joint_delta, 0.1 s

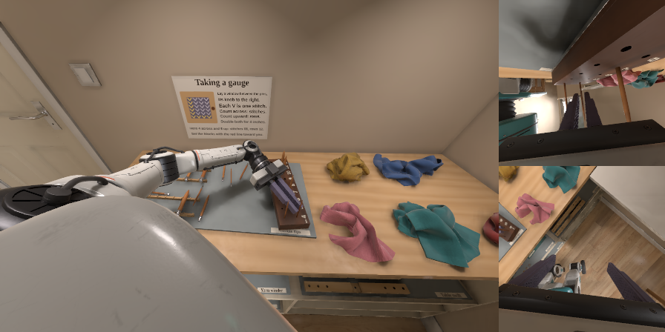R joints 6 114 34 134 -50 92 -109, 274 -280 331, 15 3 -99, -29 -95 -8, 128. L joints 46 48 -56 69 -45 80 82, 468 158 88, -14 -93 -35, 99 -14 0, 14. Torso joints 388. Base. Head 42 41. Camera 132 57 545, 56 51 -66, 67 -74 0

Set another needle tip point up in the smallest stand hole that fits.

L500500500501500499501500 B500500500 E499500
